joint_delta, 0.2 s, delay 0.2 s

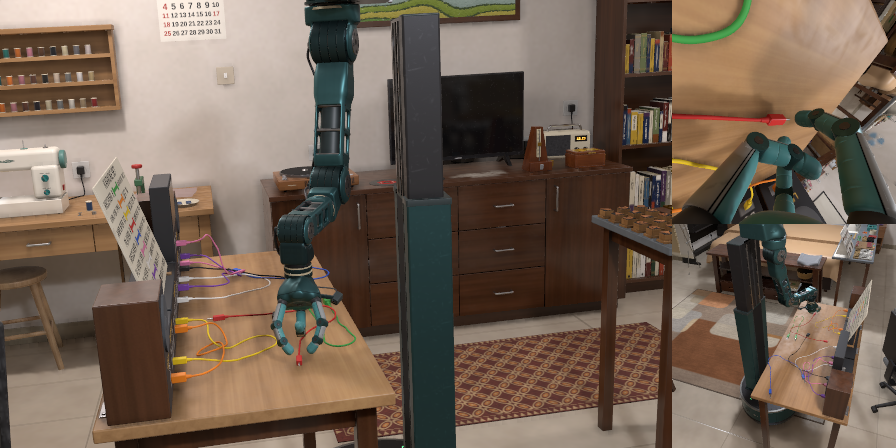R joints -70 10 77 -1 -90 -17, 202 395 29, 3 62 -79, 4 79 62, 35, tips 0 30 106, 21 12 152, -21 12 153. Torso joints 792. Base. Camera 184 1847 628, -4 -97 -23, -100 6 -5

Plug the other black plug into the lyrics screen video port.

R501495552500453493501t500500500i500500500m500500500 B500500500
